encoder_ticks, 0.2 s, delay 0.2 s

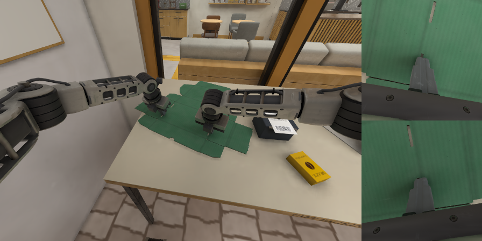R joints 86 20 -104 87 65 -75 97, 529 -86 18, 34 -14 -93, -40 -92 -1, 0. L joints 80 25 -95 63 79 -57 18, 627 139 18, 35 -15 -93, -40 -92 0, 0. Torso joints 344. Base. Head 5 43. Camera 121 7 443, 73 6 -68, 9 -100 0
3023,2276,862,3034,2782,1193,3153,0,2963,2334,971,2766,2950,1397,2253,0,344,0,0,2048,2105,2536

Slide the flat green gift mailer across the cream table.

3025,2314,853,3116,2808,1205,3121,0,2974,2417,939,2955,2898,1342,2437,0,345,0,0,2048,2104,2536
